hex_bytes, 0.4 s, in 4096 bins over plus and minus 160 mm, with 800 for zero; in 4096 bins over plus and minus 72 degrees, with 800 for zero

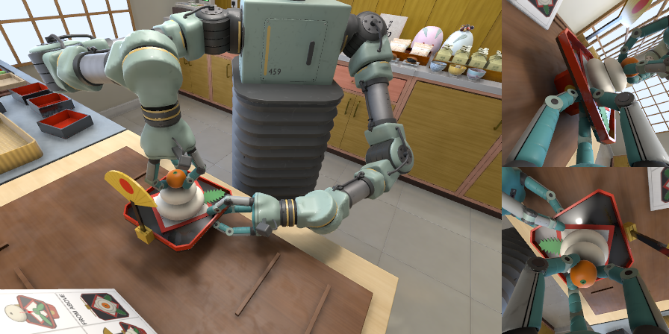R -135 359 376, 2 100 -1, -100 2 -3, 34, tips 0 -18 143, 0 25 140, -32 -7 141. L -62 439 364, -99 12 3, -12 -99 0, 1, tips 0 11 145, 4 -5 146, -6 -5 145. Base. Camera 515, 3 63 78, 100 -5 0

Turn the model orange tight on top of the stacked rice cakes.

7EB7FF7C9800800800BEA8006998C38E79C192359082093C800800800800800800BE5800800800800800800800800800800800800
